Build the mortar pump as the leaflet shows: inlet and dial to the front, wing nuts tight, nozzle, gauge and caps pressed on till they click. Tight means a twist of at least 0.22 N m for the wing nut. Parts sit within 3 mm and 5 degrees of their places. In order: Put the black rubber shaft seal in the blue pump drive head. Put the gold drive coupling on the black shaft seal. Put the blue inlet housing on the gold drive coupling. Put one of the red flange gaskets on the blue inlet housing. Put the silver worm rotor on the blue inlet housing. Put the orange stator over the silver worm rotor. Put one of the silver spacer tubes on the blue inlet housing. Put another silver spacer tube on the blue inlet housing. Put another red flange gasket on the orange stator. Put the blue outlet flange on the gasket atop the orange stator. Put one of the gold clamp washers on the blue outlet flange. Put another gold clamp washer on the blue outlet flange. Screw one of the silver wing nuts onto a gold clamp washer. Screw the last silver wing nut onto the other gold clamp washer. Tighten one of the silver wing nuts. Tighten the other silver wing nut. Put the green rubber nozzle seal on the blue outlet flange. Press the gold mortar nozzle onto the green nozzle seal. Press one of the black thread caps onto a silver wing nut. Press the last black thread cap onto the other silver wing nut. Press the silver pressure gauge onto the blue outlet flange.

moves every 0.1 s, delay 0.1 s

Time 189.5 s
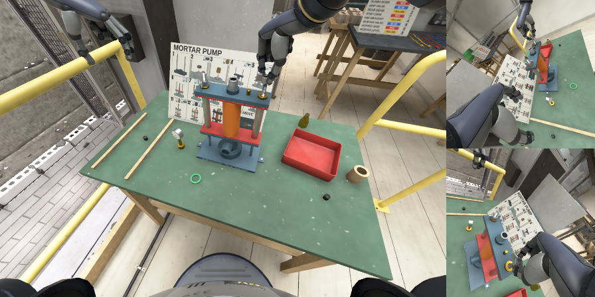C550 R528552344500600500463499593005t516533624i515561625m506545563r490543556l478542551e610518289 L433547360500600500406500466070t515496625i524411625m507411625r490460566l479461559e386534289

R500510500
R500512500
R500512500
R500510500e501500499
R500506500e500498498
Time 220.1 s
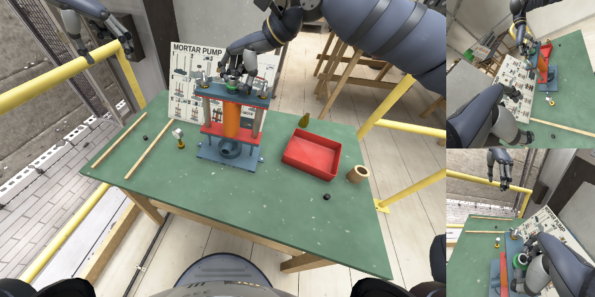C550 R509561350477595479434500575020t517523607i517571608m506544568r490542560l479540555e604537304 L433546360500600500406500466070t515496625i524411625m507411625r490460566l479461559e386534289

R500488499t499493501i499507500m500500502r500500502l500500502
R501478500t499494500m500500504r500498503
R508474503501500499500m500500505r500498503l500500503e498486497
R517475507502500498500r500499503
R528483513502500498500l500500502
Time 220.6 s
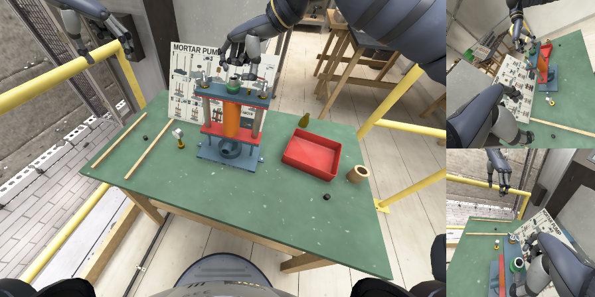C550 R509555351477595479434500575030t516516607i516578608m506544571r490540562l478540557e603533303 L433546360500600500406500466070t515496625i524411625m507411625r490460566l479461559e386534289

R536494517503500497500m500500501r500500502
R542508520503500497500
R545519521503500496500l501499501e518511490
R546526521503500496500e518513490
R546528521504500496500e516514491
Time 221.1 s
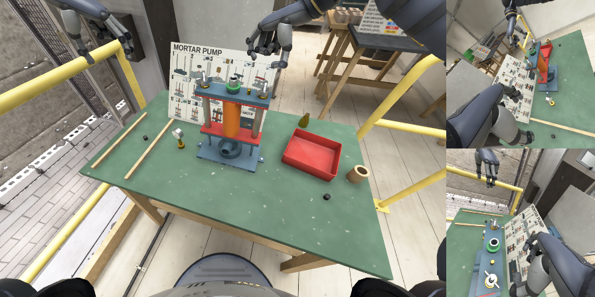C550 R528552359482597484434500575031t516516607i516578608m506544574r490540566l478540559e609535299 L433546360500600500406500466070t515496625i524411625m507411625r490460566l479461559e386534289

R545531521504500496500
R545531521504500496500
R544532520503500496500
R544533520503500496500
R542535520504500496500
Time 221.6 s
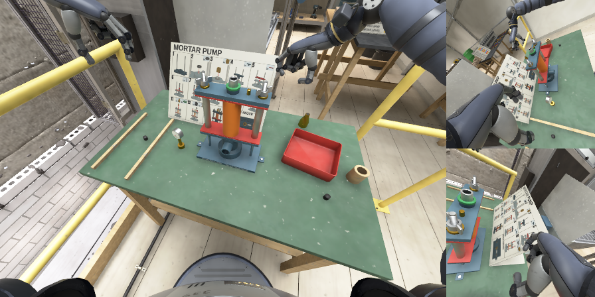C550 R556570372490599491433500575031t516516607i516578608m506544574r490540566l479539560e617545294 L433546360500600500406500466070t515496625i524411625m507411625r490460566l479461559e386534289

R540538519504500496500e506513495
R540539518503500496500
R539539518503500496500
R536538517503500497500
R533535515503500497500
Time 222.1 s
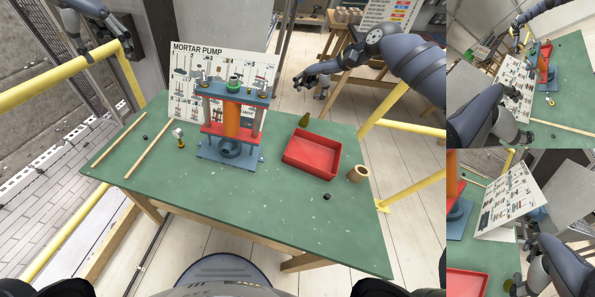C550 R579591383497600497433500574031t516516607i516578608m506544574r490540566l479539560e619553293 L433546360500600500406500466070t515496625i524411625m507411625r490460566l479461559e386533289

R525526512
R516516508502500498500
R507507503
R502502500
hold
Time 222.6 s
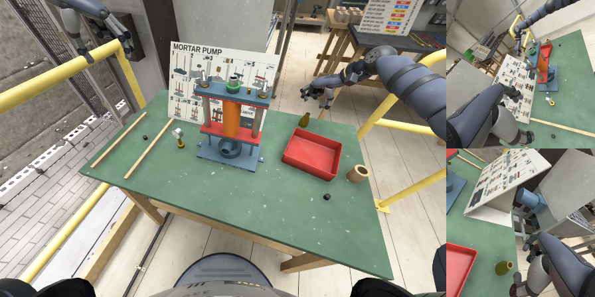C550 R591603389500600500433500574031t516516607i516578608m506544574r490540566l479539560e618558294 L433546360500600500406500466070t515496625i524411625m507411625r490460566l479461559e386533289

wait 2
Rt501498504i500503505m500500504
Rt503491512i501512514m499505523
Rt500483516i504521516m498528544
Rt497477511i504522509m497554543
Rt499483504i506510502m499550525
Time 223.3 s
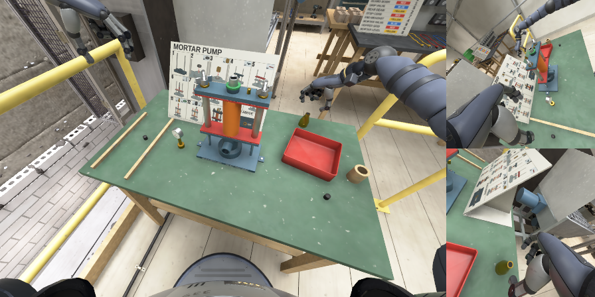C550 R591603389500600500433500574042t518509616i516588620m506545591r490540566l479539560e618558294 L433546360500600500406500466070t515496625i524411625m507411625r490460566l479461559e386533289

Rt499490499i504505499m503532505
Ri503502500m503515500
hold
hold
R499510499t500509501i500496501m500495500
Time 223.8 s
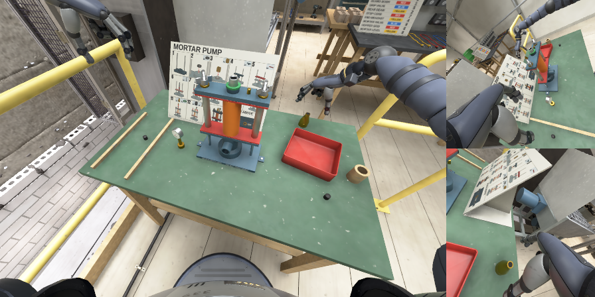C550 R591603389500600500433500574096t515488623i524606624m506604625r490540566l479539560e618558294 L433546360500600500406500466070t515496625i524411625m507411625r490460566l479461559e386533289

R499521499t500517502i500489501m500488500e500507500
R499528499t500516501i500489500m500489500e500507500
R499529499t500512500i500492499m500489500
R500527500t500510500i500492499m500488500
R500523500500500501500i500490500m500488500
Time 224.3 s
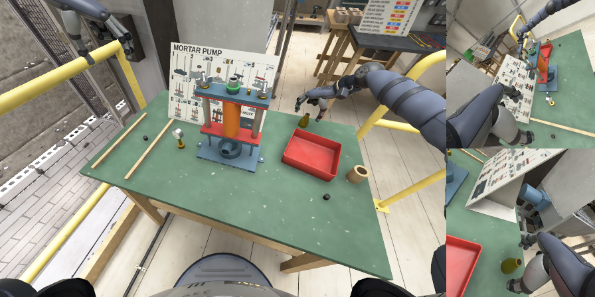C550 R590615388500600500433500574072t515506625i523592626m506593626r490540566l479539560e618563294 L433547360500600500406500466070t515496625i524411625m507411625r490460566l479461559e386534289

R500518500t500506500i500498500m500499500
R500513500500500500500t500501500i500498500m500498500
Ri500499500m500498500
R500501500t500504500i500495500m500494499r500501498l500500498
Rt499500500i500499500m500499500r500501500l500501500
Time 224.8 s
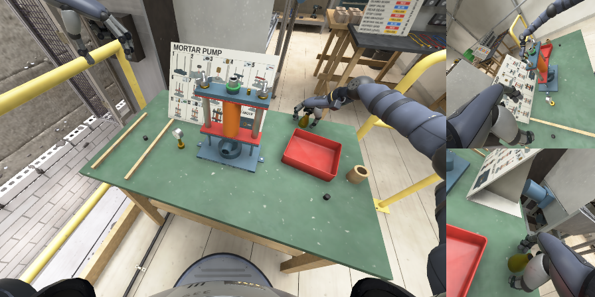C550 R590624388500600500433500574056t515513625i523584625m506583626r490540566l479539560e617567294 L433546360500600500406500466070t515496625i524411625m507411625r490460566l479461559e386534289

Rt500505500i500498500m500498500r500500499l500500499
Rt500503500i500496500m500496500r500500501l500500501
Rt500504500i500495500m500495500
Rt500504500i500495500m500495500r500500501
Rt500504500i500495500m500495500
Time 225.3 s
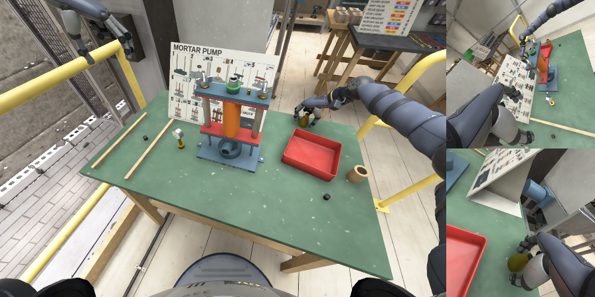C550 R590623388500600500433500574045t515518625i523578625m506577625r490540566l479539559e617567294 L433546360500600500406500466070t515496625i524411625m507411625r490460566l479461559e386534289

Rt500504500i500495500m500495500
Rt500504500i500495500m500495500
Rt500504500i500495500m500495500
Rt500500499i500495500m500495500
Ri500495500m500500499
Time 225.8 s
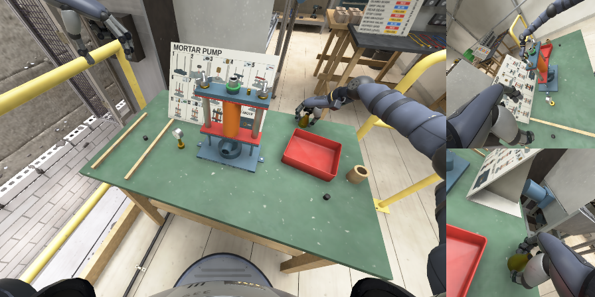C550 R590623388500600500433500574034t515522625i523571626m506571626r490540566l478539560e617567294 L433546360500600500406500466070t515496625i524411625m507411625r490460566l479461559e386534289

Rt500507499i500497500m500497499
Rt501521495i499494498m500492497r500500498l500500498
R500500499t502526493i499491497m500489496r500500497l501500497
Rt502523494i499490497r500500497
R500498500r500500497l501501497
R499489500r500500497
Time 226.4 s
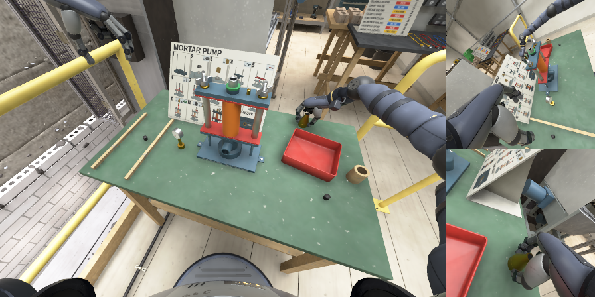C550 R590624388500600500433500574030t515524624i524569625m506569625r490540563l479539557e617567294 L433546360500600500406500466070t515496625i524411625m507411625r490460566l479461559e386534289

R496477499r500500497l500500498
R487469494t502525493i498488497m499488496r500500497l500500498
R476466489t502524493i498489497l500500498
R468463485t502526492i498487497m500487496r500501498l500501498e508481493
R463460483t503529490i498485496m500485495r500501498l500501498e506478495
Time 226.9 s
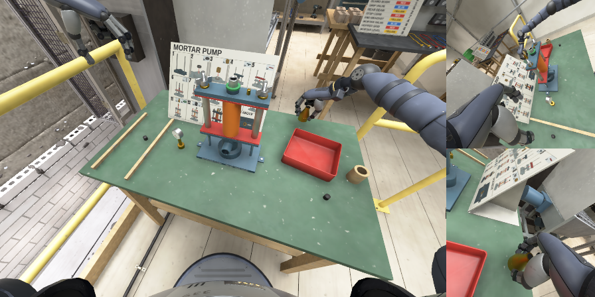C550 R585612386500600500433500574030t515524624i524569625m506569625r490540559l479540553e619562292 L433546360500600500406500466070t515496625i524411625m507411625r490460566l479461559e386534289

R462458482t503530489m500485494
R462458482i498485495r499501499l500501499
R462458482
R461458482
R461459482t503530490r500502499
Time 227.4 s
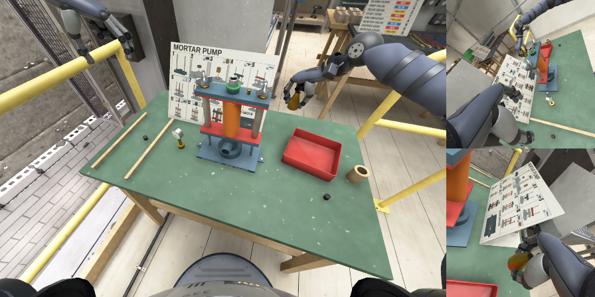C550 R564589376500600500433500574029t516525624i524569625m506569625r490541557l478542551e621551291 L433546360500600500406500466070t515496625i524411625m507411625r490460566l479461559e386534289

R462459482e490477507
R462458482
R462458482
R461460481
R460461481
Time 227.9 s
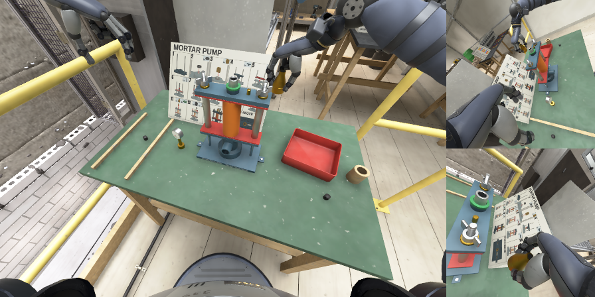C550 R543567366500600500433500574029t516525624i524569625m506569625r490543556l478542551e615540295 L433546360500600500406500466070t515496625i524411625m507411625r490460566l479461559e386534289

R457464480
R455469479e475474510
R456475479
R460482481
R470490486
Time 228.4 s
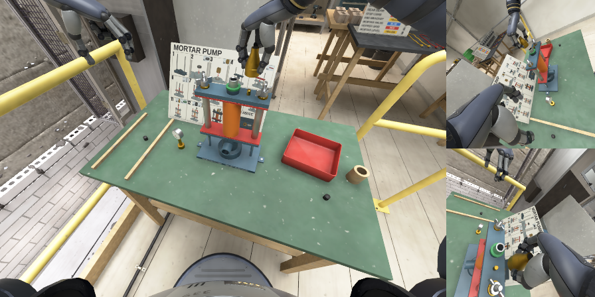C550 R519549355500600500433500574029t516525624i524569625m506569625r490543556l478542551e602527301 L433547360500600500406500466070t515496625i524411625m507411625r490460566l479461559e386534289

R480496490
R490498495
R497499498
hold
hold
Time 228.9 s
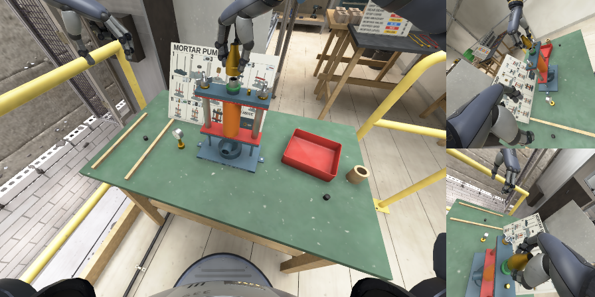C550 R509547351500600500433500574029t516525624i524569625m506569625r490543556l478542551e596524303 L433547360500600500406500466070t515496625i524411625m507411625r490460566l479461559e386534289

hold
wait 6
R500501500
R501503499
R501505499
R501505500
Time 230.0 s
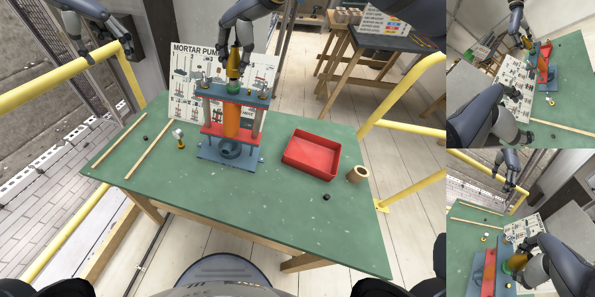C550 R509548351500600500433500574029t516525624i524569625m506569625r490543556l478542551e596525303 L433547360500600500406500466070t515496625i524411625m507411625r490460566l479461559e386534289

R500505500
R500505500
R500505500
R500504499
R500504499
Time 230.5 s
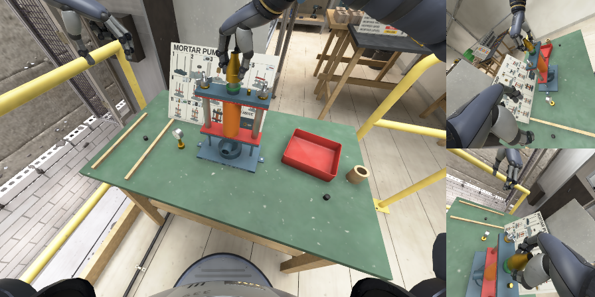C550 R509551351500600500433500574029t516525624i524569625m506569625r490543556l478542551e597526304 L433547360500600500406500466070t515496625i524411625m507411625r490460566l479461559e386534289

R500505500
R500506500e501499499
R500507500
R500507500
R500507499
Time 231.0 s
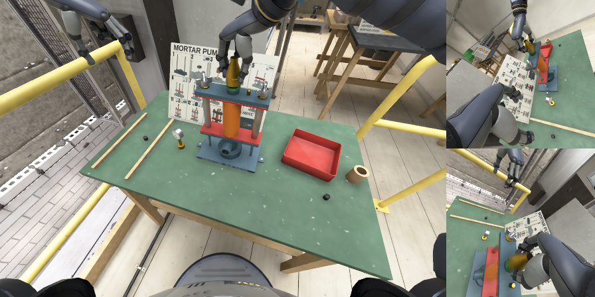C550 R509553351500600500433500574029t516525624i524569625m506569625r490543556l478542551e598527303 L433547360500600500406500466070t515496625i524411625m507411625r490460566l479461559e386534289

R500508499
R500510500
R500512500
R500513500
R500513500
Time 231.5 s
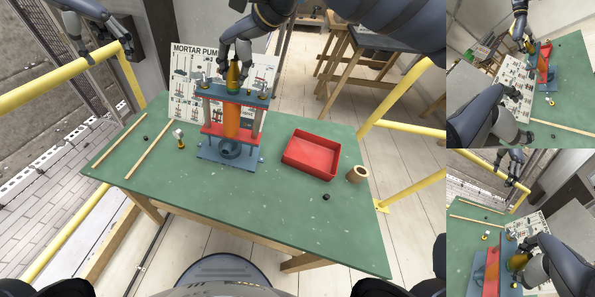C550 R509555351499600501433499574029t515525624i524568625m506569625r490543556l478542551e598528304 L433547360500600500406500466070t515496625i524411625m507411625r490460566l479461559e386534290

R500512500
R500512500
hold
hold
Rt502520494i499491498m500490497 L499508502500495500500t500495500i500506500m499506500
R500511500t500505499i500498500m500498500 L498517503500488500500t500489500i500512500m499512500
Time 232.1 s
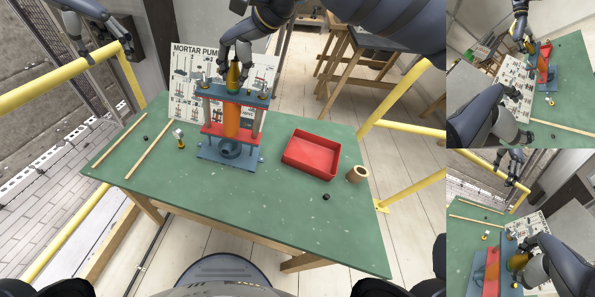C550 R509556351499600501433498575029t515525624i524568625m506569624r490543556l478542551e599528304 L433547360500600500406500465069t515495625i524411625m507411625r490460566l479461559e386534290

Rt500499500i500501500m500501500 L496527505500481500500t500489500i500512500m500512500
R500508500t500498500i500502500m500502500 L495533505500475500500t500490500i500512500m500512500
R500494500t500497500i499503500m500503500 L495537505500472500500t500491500i500505500m500505500
R500480500t500494500i500505500m500505500r500499501l500500501 L495538504500471500500t500496500i500505500m500505500
R499468500t500489500i500511500m500510500r500498504l501498503 L495539503500471500500t500497500i500503500m500503500e489509485
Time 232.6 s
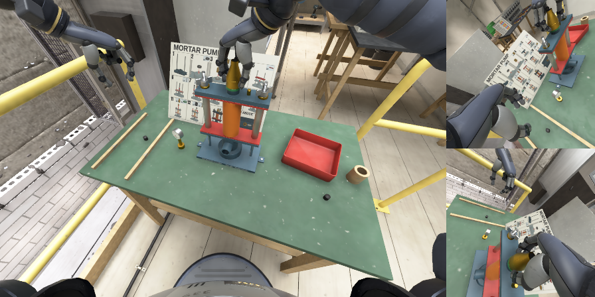C550 R510556351500600500433500574035t515522624i524571625m506572625r490543556l478542551e599528303 L431562362500600500426499433039t515481625i524427626m506427625r490460566l479461559e378540281

R500464500t500492500i500508500m500508500r500499503l500499503 L495540504500471500500i500502500m500502500e492506488
R506472497r500499506l501498505 L495539504501471500500t501489498i499506499m500506499r500500498l500500499e495507493
R514484492500501500500l500499503 L495539504501471500500t500496499i500502499m500502499r499500500l501500500e497508497
R525494487500502500500r500500504l500500503 L496539504500471500500t500501500i500499500m500499500r500500501l500500501e500506502
R534500481500502499500r500500502l500500502 L496539504500471500500t500504501r500500501l500500501e503506507
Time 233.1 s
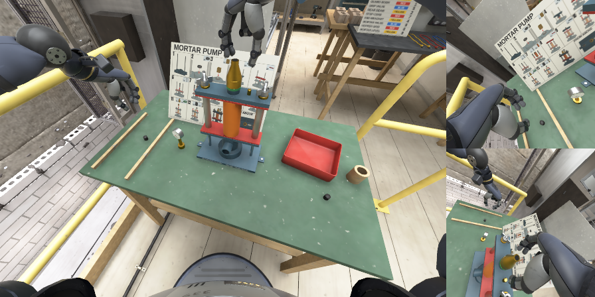C550 R512542349500600500434500575054t515512624i524581625m506581625r490541563l478539556e598522301 L428584364500600500472500404025t515473624i523433625m506432625r490460565l479461559e375544276

R541503477499503500500r500500502 L496539504500471500500m500499501e505505510
R545504475499503500500l501500501 L496539504501471500500
R547505474499503499500l501500501e538511468 L496536504501472500500
R548505473r500499501e537513465 L496533504500475500500
R548506472499502499500e535516463 L496525503500481500500
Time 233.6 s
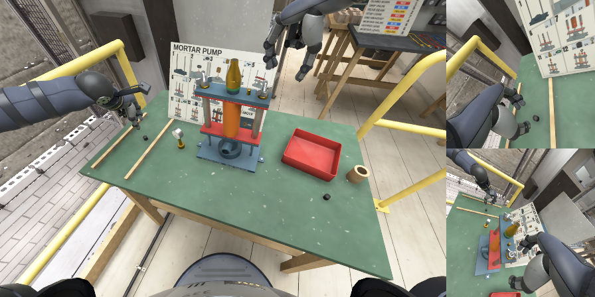C550 R537543335500600500438500578054t515512624i524581625m506581625r490541565l479539559e617527288 L425607367500600500530500405031t515477624i524430625m506430626r490460566l479461560e377548282

R548506473499503500500 L498516502500488500500
R548506473499503500500 L500507501500494500500
R548506473499503499500
R545505474499503499500
R540505477
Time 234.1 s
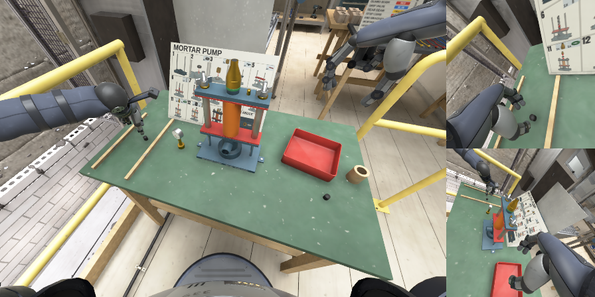C550 R564547320501600499442501582054t515512624i524581625m506581625r490540566l479539559e634538266 L424613367500600500545500411031t515477624i524430625m506430626r490460566l479461560e380550287

R530504484500502499500
R520503490
R509501495
R502500498499500500500
hold
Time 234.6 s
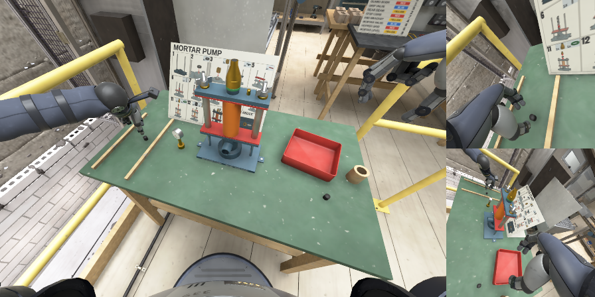C550 R576548313501600499444501583054t515512624i524581625m506581625r490540566l479539559e639545252 L425613367500600500545500411031t515477624i524430625m506430626r490460566l479461560e380550287

hold
L500511499
L499521498
L499523498
L499521499
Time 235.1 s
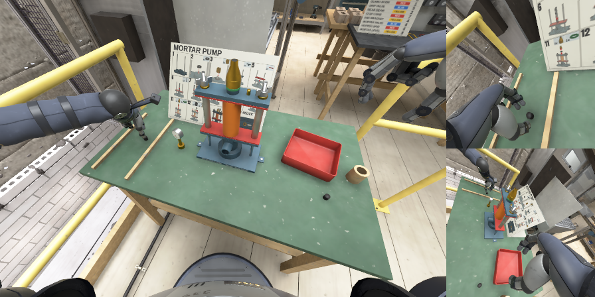C550 R576548313501600499444502583054t515512624i524581625m506581625r490540566l479539559e639545252 L424619367500600500545500411031t515477624i524430625m506430626r490460566l479461560e381552287

L500517500
L501512499
L500506500
L500502500
hold
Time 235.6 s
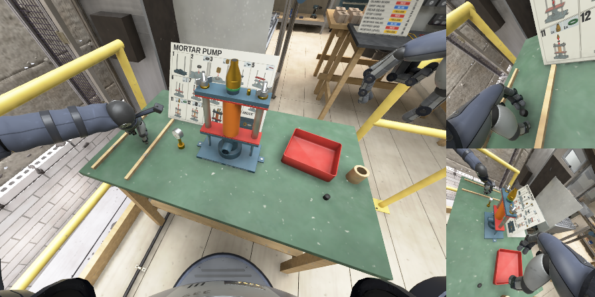C550 R576548313501600499444502583054t515512624i524581625m506581625r490540566l479539559e639545252 L424626367500600500545500411031t515477624i524430625m506430626r490460566l479461560e381556288

hold
Lt500495500i500504500m500505500
Lt500494500i500505500m500506500
Li500505500m500506500
Lt500495500i500505500m500506500
Lt500496500i500505500m500506500
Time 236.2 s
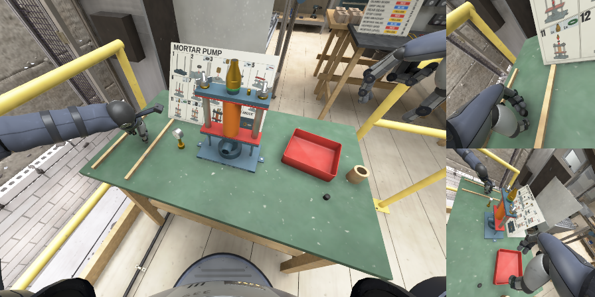C550 R576548313501600499444502583054t515512624i524581625m506581625r490540566l479539559e639545252 L424626367500600500545500411020t515471625i524435625m506437626r490460566l479461560e381556288

Lt500496500i500505500m500506500
Lt500495500i500505500m500506499
Lt500495500i500505500m500506499
Lt500498499i500501499m500502499
Lt500491497i499504498m500504498r500500498l500500499
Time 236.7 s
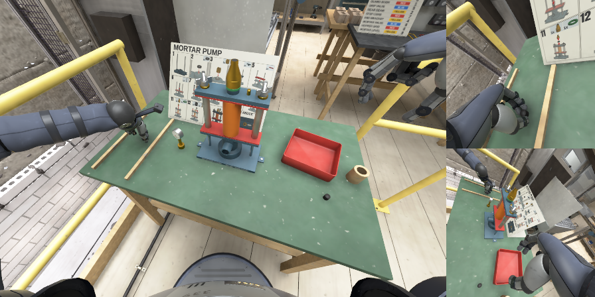C550 R576548313501600499444502583054t515512624i524581625m506581625r490540566l479539559e639545252 L424625367500600500545500411009t515467625i524441626m506444626r490460566l479461560e381556288

Lt501483494i498507497m499507496r500500497l501500497
Lt502479492i498509497m499509495r500500497
Lt502481493r500500497l501500497
L500498500i498510497m500509496r500500497
L500489500i498511496r500500497l500500498
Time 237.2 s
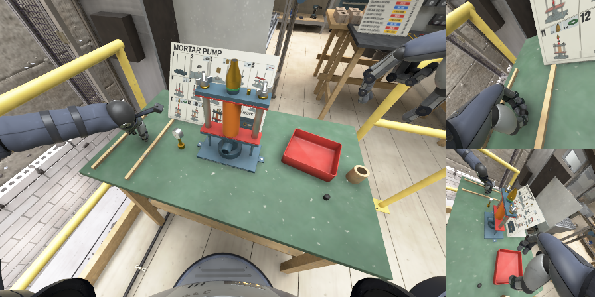C550 R576548313501600499444502583054t515512624i524581625m506581625r490540566l479539559e639545252 L424625367500600500545500411006t516464624i524441625m506445625r490460562l479461556e381556288

L503479499t501483494r500500497l500500498
L513471498500503500500e501487501
L523466496500506500500r500499497l500499498e504484504
L531461495500507501500e507482507
L536458495500508500500
